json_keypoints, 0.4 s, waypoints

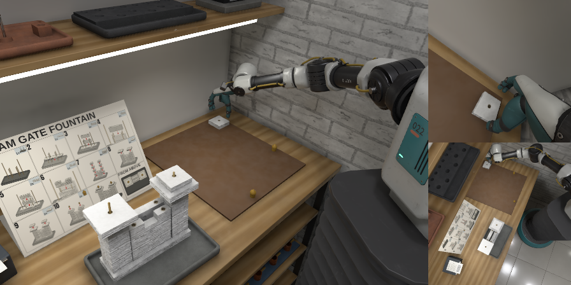R 270 -815 872, 0 0 -100, 58 -81 0, 78, tips 15 0 124, 23 93 125, 6 93 125, -10 40 66, -21 39 60. Base. Camera 549 431 1575, -17 -81 -56, -98 17 6
{"arm": {"points": [269.6, -815.3, 992.4, 241.2, -775.0, 872.5, 298.3, -854.8, 872.3], "thumb": [14.9, 0.3, 124.3], "index": [23.5, 93.4, 125.3], "middle": [6.1, 93.4, 125.1], "ring": [-9.8, 40.2, 65.9], "little": [-21.0, 39.3, 59.7]}, "base": [0.0, 0.0, 0.000]}

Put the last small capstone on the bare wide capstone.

{"arm": {"points": [271.0, -816.5, 943.4, 242.6, -776.1, 823.5, 299.8, -856.1, 823.3], "thumb": [15.0, 0.6, 124.3], "index": [23.4, 93.6, 125.2], "middle": [6.1, 93.5, 125.1], "ring": [-9.9, 40.5, 65.8], "little": [-20.7, 39.3, 59.7]}, "base": [0.1, -0.1, 0.000]}
